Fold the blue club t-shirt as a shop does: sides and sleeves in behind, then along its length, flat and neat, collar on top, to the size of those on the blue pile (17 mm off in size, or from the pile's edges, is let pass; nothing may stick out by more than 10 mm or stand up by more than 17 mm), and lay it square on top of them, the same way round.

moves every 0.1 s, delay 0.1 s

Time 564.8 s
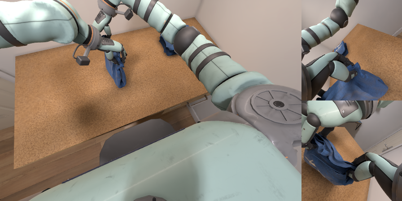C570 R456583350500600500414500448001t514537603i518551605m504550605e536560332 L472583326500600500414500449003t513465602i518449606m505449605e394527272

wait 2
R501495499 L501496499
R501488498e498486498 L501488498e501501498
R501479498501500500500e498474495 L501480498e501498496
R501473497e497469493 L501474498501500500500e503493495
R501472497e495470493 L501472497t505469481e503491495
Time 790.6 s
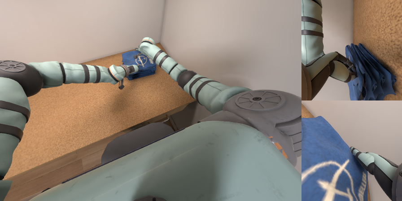C565 R490630406504598518471484594000t554580567i520568588m504571593e546591322 L475624368484570569407512466003t513469604i518453605m503454605e418551290

R496499497
R495499497500499500500
R494498496
R494497496500499500500
R495498497500498500500
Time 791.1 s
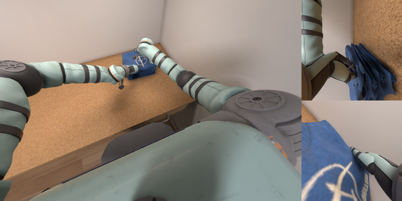C565 R487631405504598518470484594000t554580567i520568588m504571593e545591321 L475624368484570569407512466003t513469604i518453605m503454605e418551290

R495498497
R495498497500499500500
R495498497500499500500
R495498497500499500500
R495498496500499500500
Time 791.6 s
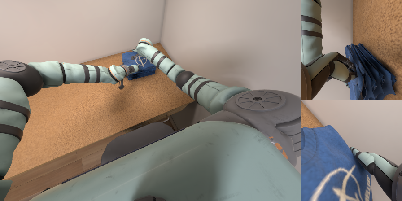C565 R484631404503598517467485593000t554580567i520568588m504571593e543591321 L475624368484570569407512466003t513469604i518453605m503454605e418551290

R495498496500499500500
R495498497501499500500
R495498497501498500500
R495499497
R495498497
